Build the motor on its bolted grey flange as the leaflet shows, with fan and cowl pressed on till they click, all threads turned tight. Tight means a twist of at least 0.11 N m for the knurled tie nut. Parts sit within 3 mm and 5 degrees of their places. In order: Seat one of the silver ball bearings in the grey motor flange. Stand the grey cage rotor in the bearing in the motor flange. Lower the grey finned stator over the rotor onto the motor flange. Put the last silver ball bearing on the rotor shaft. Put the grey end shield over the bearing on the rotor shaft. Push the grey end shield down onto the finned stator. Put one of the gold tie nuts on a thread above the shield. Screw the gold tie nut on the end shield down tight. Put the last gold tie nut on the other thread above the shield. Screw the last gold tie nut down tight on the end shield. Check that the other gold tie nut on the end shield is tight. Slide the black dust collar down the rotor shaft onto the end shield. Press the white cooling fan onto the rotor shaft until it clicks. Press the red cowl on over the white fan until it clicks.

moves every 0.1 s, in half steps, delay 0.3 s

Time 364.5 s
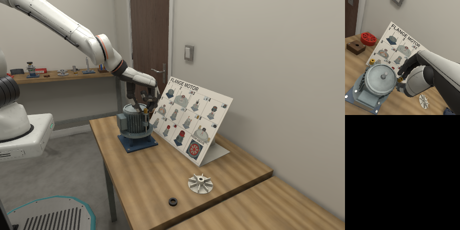C524 R471578446508599506586490550025t521543677i534590678m509589678r486556590l469557583e348470429

R499478498
hold
hold
hold
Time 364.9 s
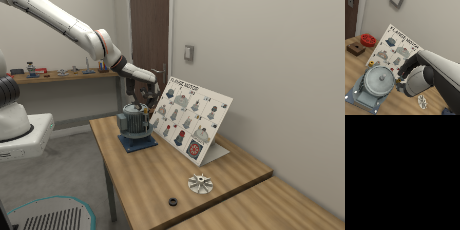C524 R471574446508599506586490550024t521544677i534589678m509589678r486556593l470556584e346470429

R498498501
Ri500501500
Rt500492502i500510503m499494496
Rt500474504i497530505m498478477
Rt500458502i495546501m499472451
Rt501455498i492544496m501481439
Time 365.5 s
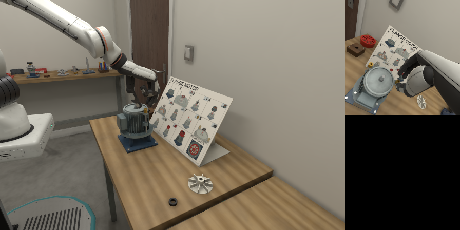C524 R471573446508599506586490550024t521544677i534589678m509589678r486557594l470555585e345470429

Rt501465495i492529494m502495455
Ri493513496
Rm500501493
hold
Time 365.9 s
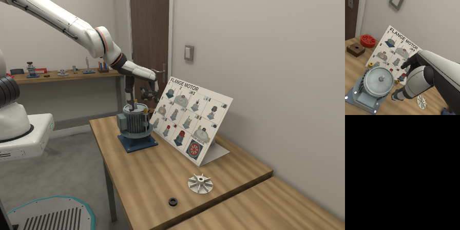C524 R471573446508599506586490550073t521503680i529635680m508560628r486557594l470555585e345470429

R499498498t499503501i499497501
R502498489t500509502i500491502
R507500477t500514501i500489501
R514510461500504500500t500513500i500489500
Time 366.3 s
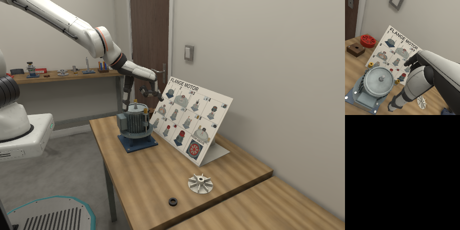C524 R471573446508599506586490550099t522484675i522648676m509562606r486557594l470555585e345470429

R519520445500506500500t500510500i500489500
R524532430499508503500t500510500i500487500
R529540418499512503500t500513500i500487500
R530546417498514501500i500488500
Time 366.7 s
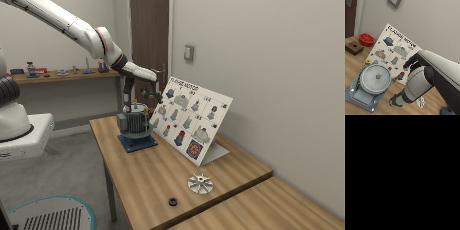C524 R473573441508599506587490549079t522498677i522636678m509562606r486557594l470555585e347470428

R530546415498516501500t500510500i500488496
R530546415496516501500t500509499i500488490
R528546416496518501500t500510494i501488483
R529546418496518501500t500510486i502489483
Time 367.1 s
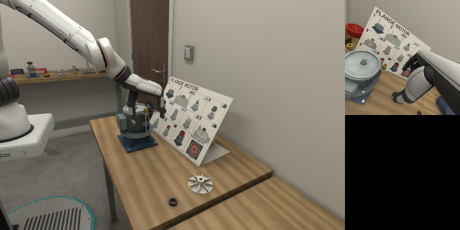C524 R479582425507600505590492542057t522512677i522620678m509562606r486557594l470555585e357473424

R529546418496518501500t501509483i501496491
R529546420496518501500t500503491i501497495
R529544420498518501500t501505491i500498499
R529544418498518501500t501505494i500497499
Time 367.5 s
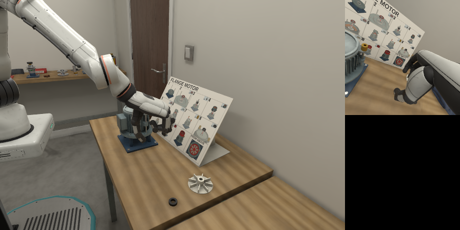C524 R486592406505600503595494530035t522525671i523602661m509562606r486557594l470555585e368477418

R530546415496518501500t501504495
R529546420496516501500t500502499
R529544424496512499500t499499502i500498499
R525540432497510499500t500503501i501494498m500500497r500501497l500500498
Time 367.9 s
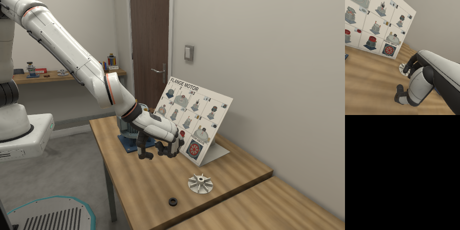C524 R491602391503600502598496519028t523531658i524599657m509562605r486557594l470555585e378484411

R520534442497508499500t501502499i500499500m501500500r500501500l501500500
R515528457i500502501m500500501r500500501l500500501
R512524468497502499500l500500501
R508518480t500499500
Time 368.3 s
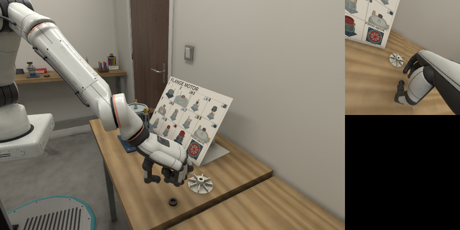C524 R498613372501600501600499508024t523534656i524596656m509562605r486557593l470555584e387493402

R503512490
hold
hold
hold
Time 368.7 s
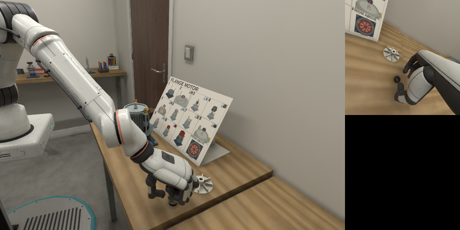C524 R501620364501600501600499506022t524536655i524598657m509562606r486557594l470555585e392499398

hold
hold
R498498501
R499498503
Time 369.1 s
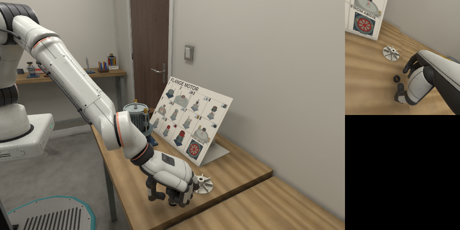C524 R502620363501600500600499506023t524535655i524598657m509562606r486557594l470555585e392500398

hold
R499496503
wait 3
R499500503
R499504504
R498508505
R498508505499502498500
R499506504
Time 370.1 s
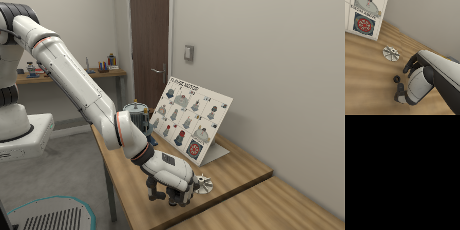C524 R502620364501600500600498506023t524535655i524598657m509562606r486557594l470555585e392500398

R499506504
R499508504
R499508504
R499508504
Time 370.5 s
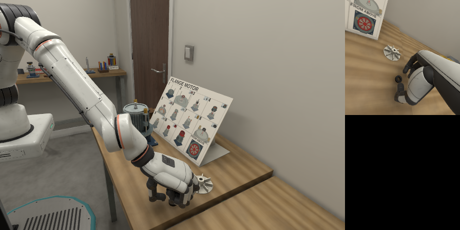C524 R502623364502600500600498505023t524535655i524598657m509562606r486557594l470555585e393500398

R499508503
R496508501
R496508501
R498508501
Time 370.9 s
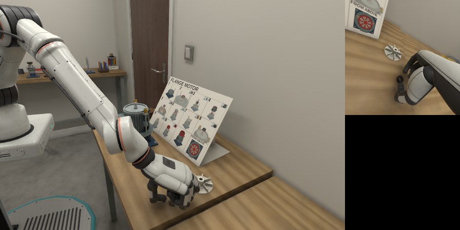C524 R503625365502600500600498505023t524535655i524598657m509562606r486557594l470555585e394501398

R498508501
R498508501
R498498501
hold
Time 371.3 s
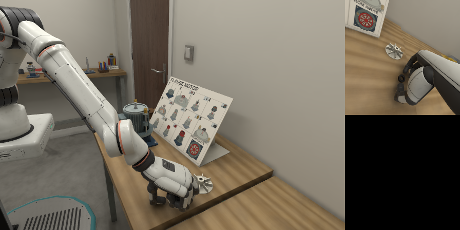C524 R502627365502600500600498505023t524535655i524598657m509562606r486557594l470555585e394502397

hold
hold
Ri499500500
hold
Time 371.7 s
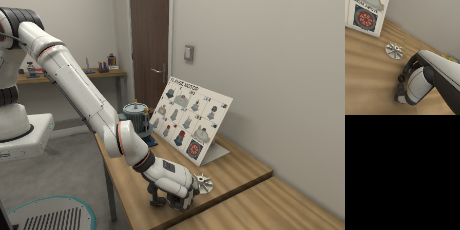C524 R503628365502600500600498505023t524535655i524598656m509562606r486557594l470555585e394502397

Rt500505500i500497500
R497500503t501506500i501495500
R497504503
R498506501i500495500
R498506501t500501500i500495500
hold
R496508501t500502500i501496500
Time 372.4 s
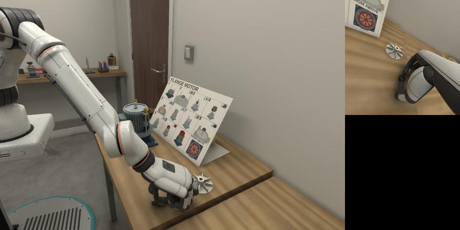C524 R503628365502600500600498505016t524540654i525594656m509562606r486557594l470555585e394502397

Rt500503501i501496501
R496508501t500503501i500496501
Rt500500501i500499501
Rt500501499i500499499m500500499r500500499l500500499
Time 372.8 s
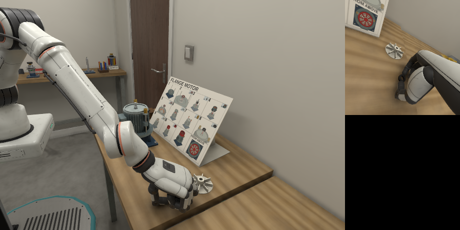C524 R503628365502600500600498505013t525541654i525589656m509562605r486557594l470555585e395503397

Rt500503499i500497499m500500496r500500496l501500496
Ri500497499m500499495
Rt500504499i500496499m500500495r500500496l501501496
Rm500500495r500500496l501501496
Rm500500496r499500496
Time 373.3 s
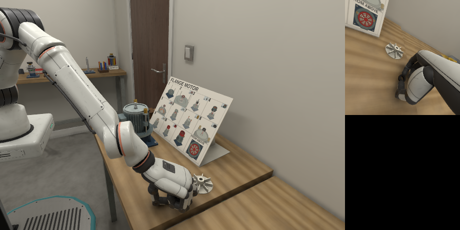C524 R503628365502600500600498505011t524542653i525587655m509562603r486557592l470555582e395503397

Rm500500496r499501496l500501497
R498498501t501504500m500500496r500501496l500501497
R498496501m500500496r500501496l500501497
R497492503m500500496r500501496l500501497
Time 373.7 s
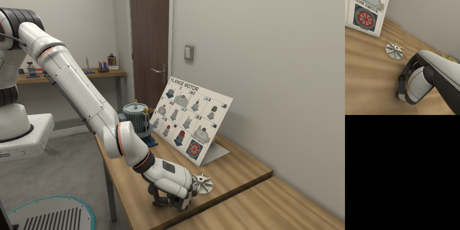C524 R503628365502600500600498505010t524543653i525587655m509561597r486557587l470557578e395503397

R495480504
R494462508500498500500t500504499i501496499m500501497r499502498l500501498
R489440523500496500500
R479424543500494500500m500502498r499502499l500501499
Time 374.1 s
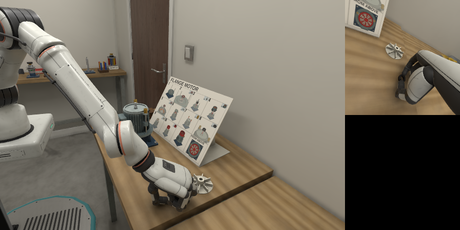C524 R502627365502600500600498505010t525543654i525587656m509561592r486558582l469558574e394502397

R469420564500490500500
R462426579501488502500t501505499i501495499r500502499
R458436591501486502500
R455442594501484502500
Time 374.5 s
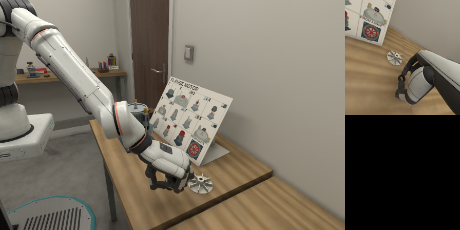C524 R500616370503600500600497508010t524543654i525587656m509563589r486559580l469559573e389495402

R454446599501482502500
R454450599501482504500
R453452597501482504500
R453452597503482501500
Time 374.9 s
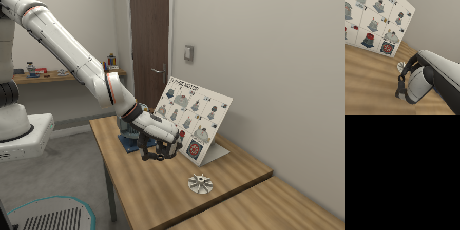C524 R490600391503600499598497519010t524544655i526587657m509564589r486561580l469560572e377483412

R453452597503482501500
R453452597503482503500
R455452596503484503500
R456450598501484502500
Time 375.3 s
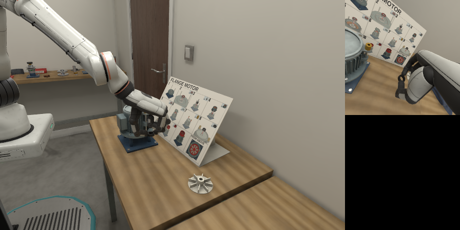C524 R482591409503600499595498531010t524544655i526587657m509564589r486561580l469560572e364475421

R455452601501484502500
R453456597503486503500
R456464587503490503500
R462472579503492501500
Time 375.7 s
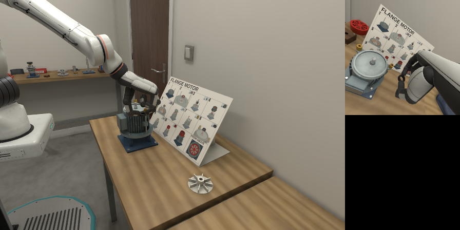C524 R471579433503600499590498543010t524544655i526587657m509564589r486561580l469560572e351471427

R470486566503494501500
R479500548
R486512528
R492514513
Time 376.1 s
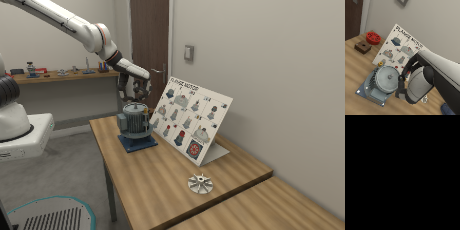C524 R462573451502600500587498549010t524544655i526587657m509564589r486561580l469560572e339470430

R498508505
hold
hold
hold
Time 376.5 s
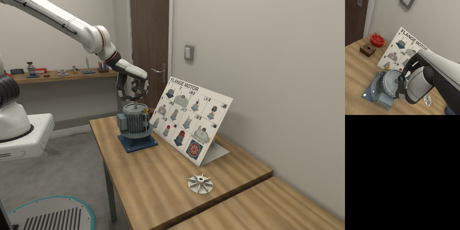C524 R459575456501600500587499550010t524544655i526587657m509564589r486561580l469560572e337469430

hold
hold
R499500498
hold
R499500498
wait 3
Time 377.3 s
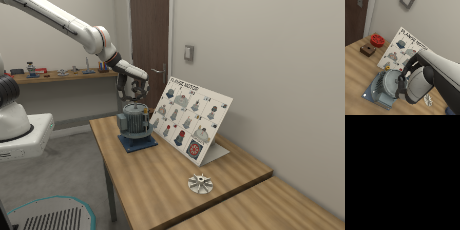C524 R460575456501600501587498550010t524544655i526587657m509564589r486561580l469560572e338469430

R500502500
R502506499
R504508499501500502500
R504506499
R502506499
R498508501
R497508499
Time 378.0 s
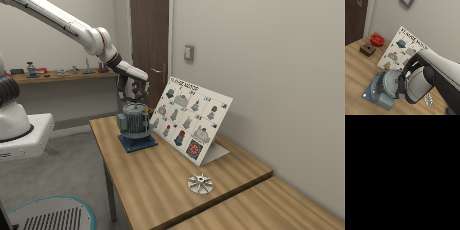C524 R460576456501600501587499550010t524544655i526587657m509564589r486561580l469560572e339470430

R497508499
R500508500
R498510501
R497510499
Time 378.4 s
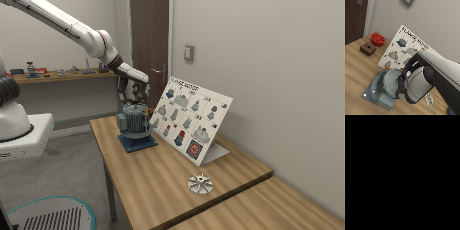C524 R460578456501600501587499550010t524544655i526587657m509564589r486561580l469560572e341470430

R497508499
R499508498
R500508500
R500510500
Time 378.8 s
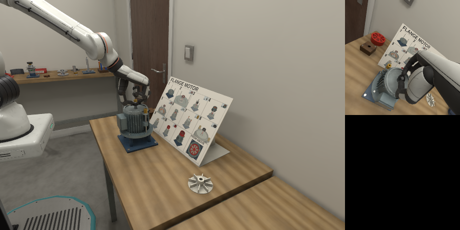C524 R460581456500600501587499550010t524544655i526587657m509564589r486561580l469560572e342470430

R498508501
R497508499
R499508498
R499508498
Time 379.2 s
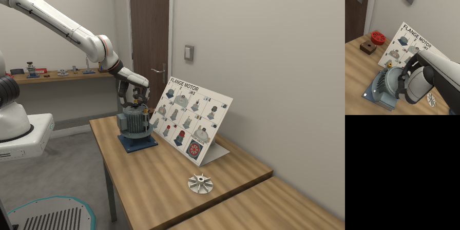C524 R461583456500600501587499550010t524544655i526587657m509564589r486561580l469560572e343470431

R499508498
R497508499
R498498501
hold
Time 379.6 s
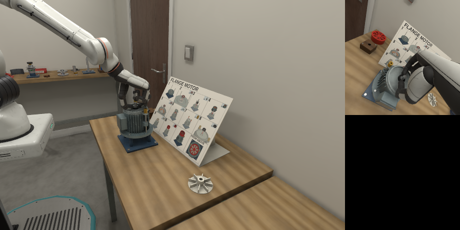C524 R460585456501600501587499550010t524543655i526587657m509564589r486561580l469560572e344470431

hold
hold
hold
hold
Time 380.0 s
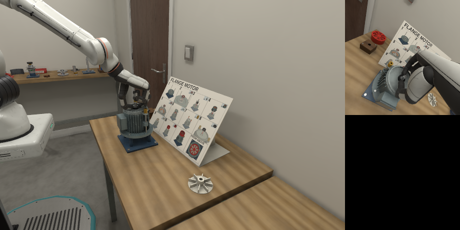C524 R460585456501600501587499550010t524544655i526587657m509564589r486561580l469560572e344470431

Rt501503499i500497498
Rt500501500i500499500
Rt500499500i500501500
Rt500499500i500501500
Rt500498500i500502500
Rt500497500i500502500
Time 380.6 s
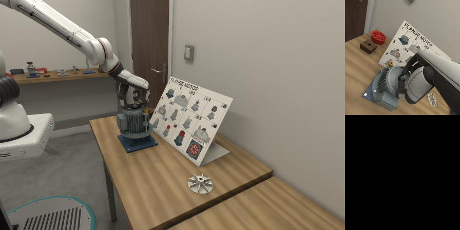C524 R460585456501600501587499550012t524542655i526588657m509564589r486561580l469560572e344470431

Rt499494500i499507500m500499503r500499502l500499502
Rt499494500i498510500m500499508r500500505l500500504
Rt500497500i498510499m500497510r500499506l500498505
Rt500499500m500499510r500495506l501497508
Ri500501500m500500508r500496506
Ri500498500m500501506r500499506l501500504
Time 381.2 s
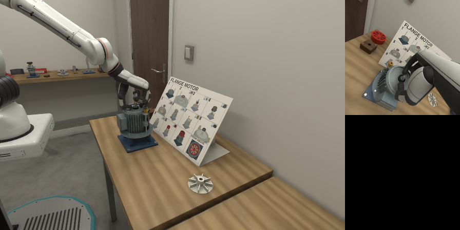C524 R460585456501600501587499550018t524538655i525593657m509563590r486560581l468559573e344470431

R497498499i500497500r500501505l501500502
R497490499r500500503l501500502
R499480498r500500502
R499464498l501499501
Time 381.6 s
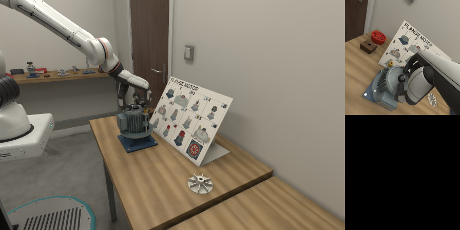C524 R460585456500600501587499550023t524536655i524599656m509562604r486557590l469556582e344470431

R497452499
R498446501
R498450501
R500460500
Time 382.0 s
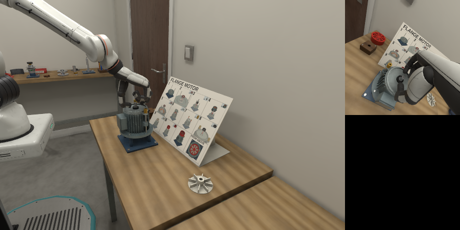C524 R460581456501600501587499550022t524536655i524597656m509562605r486557593l470556584e341470430

R499474498
R499488498
hold
hold
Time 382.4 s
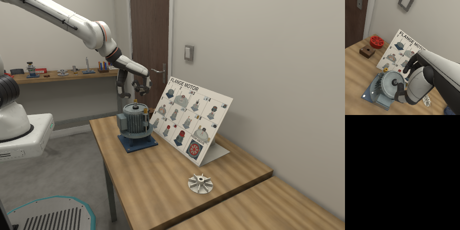C524 R460571456501600501587499550022t524536655i524597656m509562605r486557594l470555584e337469430

hold
Rt500499501i500501503
Rt501492511i498512514
Rt500473521i497531521
Rt499459519i498542515
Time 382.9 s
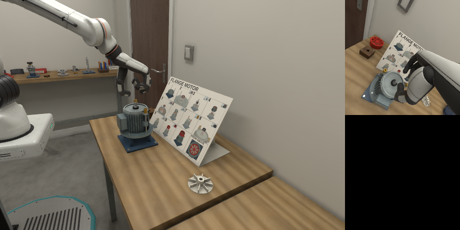C524 R460569456501600501587499550022t524536655i524597656m509562605r486557594l470555584e337469430

Rt498461509i500534505
Rt498477500i501515500
Rt499490498i501507499
Rt499495498
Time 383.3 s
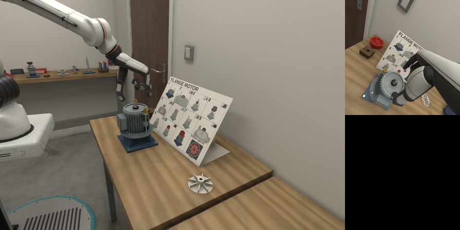C524 R460569456501600501587499550064t524510676i520629677m509562605r486557594l470555584e337469430

Rt499497499
hold
R503498497t500511502i500495502
R511496488t500517502i500490502
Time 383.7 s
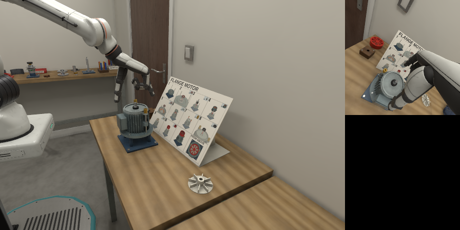C524 R460569456501600501587499550098t522485675i522648676m509562605r486557594l470555584e337469430

R524502472500502500500t500516501i500489501
R542514456500504500500t500511500i500491500
R555526440500506500500t500511500i500494499
R566536428500510500500t500514500i500492499
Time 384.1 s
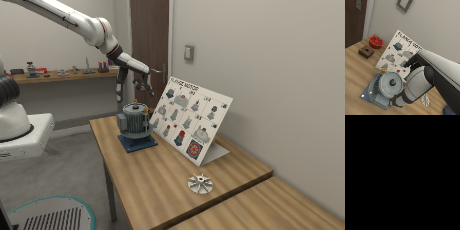C524 R461569455501600501587499550086t521494677i522642678m509562605r486557594l470555584e338469430

R570542422499512498500t500513500i500490500
R572544422499514498500t500510500i500490500
R571544424497516499500t500509500i500488500
R571544424497518499500t500508500i500489500
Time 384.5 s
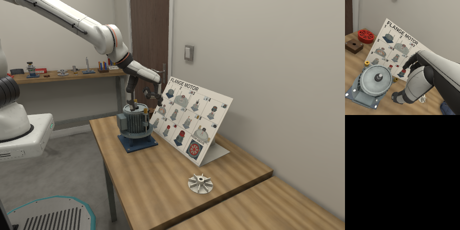C524 R473574443500600501589500546064t521510677i522630678m509562605r486557594l470555584e350471429

R571542424499518496500t500508500i500489500
R571542424499518496500t500508500i500488500
R571544424497516497500t500509500i500488500
R571544424497516497500t500509500i500487500
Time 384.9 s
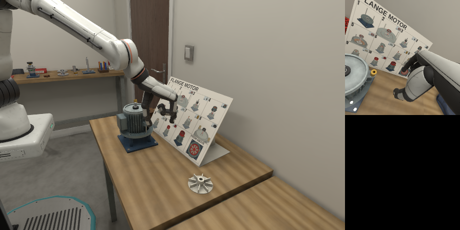C524 R491585425499600501594501534042t521524677i522614678m509562605r486557594l470555584e367476425

R571544424499516496500t500501499i500497499
R570542422499516496500t501509498i501490498m500500498r500500498l500501498
R568542428499514496500t500503500i499496500m500500501r500500501l500500501
R562540436497510497500t500502501i499498501m500500501r500500501l500500501
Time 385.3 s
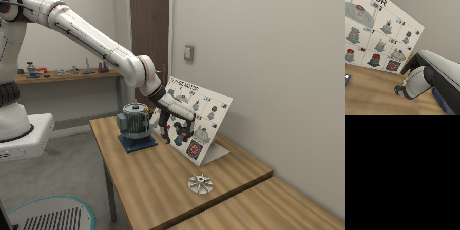C524 R507595408499600501597501523025t521534677i522599678m509562605r486557594l470555584e383486418

R553536445497508497500t499498500i499501500r500500501
R542530456t500511498i501489497m500500497r500501497l500500498
R529524469t500503499i500496499m499500500r500500499l501500500
R517518483499502496500t501508499i501492499m500500497r500500498l500500498
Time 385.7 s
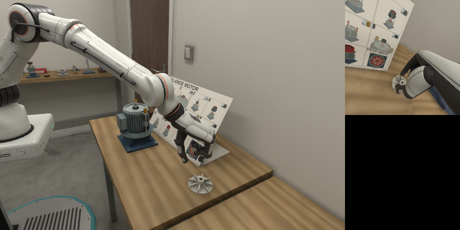C524 R521605393498600500599502514020t522537677i522596678m509562605r486557594l470555585e397499411

R508510493t500495502i499506502m500500502r500500502l500500501
R502502499t500495501i499505501l500500501
hold
hold
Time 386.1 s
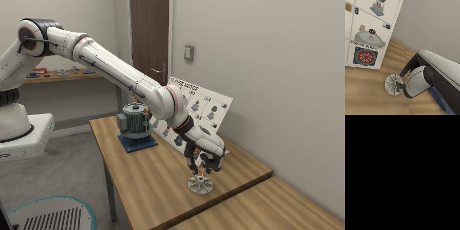C524 R527611387499600500599501512010t522544675i523589677m509562603r486557592l470555583e403508407

hold
hold
hold
hold
R497496503
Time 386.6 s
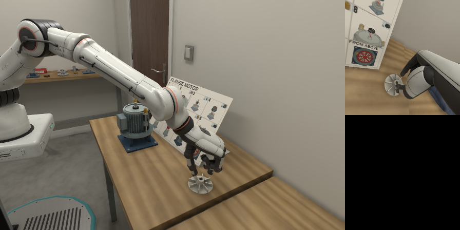C524 R528611387500600500599500512018t521538676i522594678m509562606r486557594l470555585e403508407

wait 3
R498500501
R497504499
R496506499500502500500
R496508499
